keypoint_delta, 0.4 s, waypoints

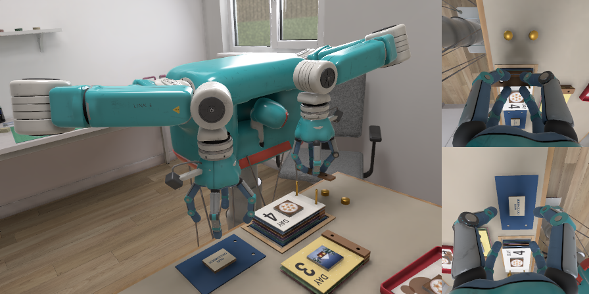R -25 338 521, 0 100 0, 15 0 99, 80, tips 0 -47 123, 46 0 123, 0 46 123, -46 0 123. L 193 336 698, 1 100 -1, 99 -2 -13, 25, tips 0 19 122, 20 0 123, 0 -19 123, -18 0 122. Base. Camera 1308, -3 36 93, 100 8 0

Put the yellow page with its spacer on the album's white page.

R496499496503500495497500505t500500500i500500500m500501500r500500500 L473508482486501501515501498t500494497i488500495m500512495r509500495 B500500500
